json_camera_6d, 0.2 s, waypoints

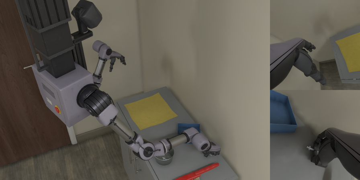R 440 379 1809, 7 78 63, 82 -41 41, 0, tips 16 36 107, 21 51 109, 5 43 72, -11 40 64, -27 38 58. L -119 -159 2088, 7 78 62, -75 46 -48, 96, tips 15 12 123, 26 -105 124, 5 -106 125, -16 -106 122, -40 -102 103. Base. Camera 1453, -7 -78 -62
{"right": {"position": [0.440, 0.379, 1.809], "rotation": [-0.575, -0.481, 0.662, 0.815, -0.409, 0.411], "gripper": 0.000, "thumb": [0.016, 0.036, 0.107], "index": [0.021, 0.051, 0.109], "middle": [0.005, 0.043, 0.072], "ring": [-0.011, 0.040, 0.064], "little": [-0.027, 0.038, 0.058]}, "left": {"position": [-0.119, -0.159, 2.088], "rotation": [0.659, 0.432, -0.616, -0.749, 0.455, -0.481], "gripper": 0.096, "thumb": [0.015, 0.012, 0.123], "index": [0.026, -0.105, 0.124], "middle": [0.005, -0.106, 0.125], "ring": [-0.016, -0.106, 0.122], "little": [-0.040, -0.102, 0.103]}, "base": [0.000, 0.000, 0.000]}

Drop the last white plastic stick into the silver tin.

{"right": {"position": [0.436, 0.352, 1.787], "rotation": [-0.580, -0.474, 0.663, 0.811, -0.413, 0.414], "gripper": 0.000, "thumb": [0.016, 0.040, 0.107], "index": [0.021, 0.047, 0.107], "middle": [0.005, 0.043, 0.068], "ring": [-0.011, 0.040, 0.060], "little": [-0.027, 0.038, 0.054]}, "left": {"position": [-0.119, -0.159, 2.088], "rotation": [0.659, 0.432, -0.616, -0.749, 0.456, -0.481], "gripper": 0.096, "thumb": [0.015, 0.012, 0.123], "index": [0.026, -0.105, 0.124], "middle": [0.005, -0.106, 0.125], "ring": [-0.016, -0.106, 0.122], "little": [-0.040, -0.102, 0.103]}, "base": [0.000, 0.000, 0.000]}
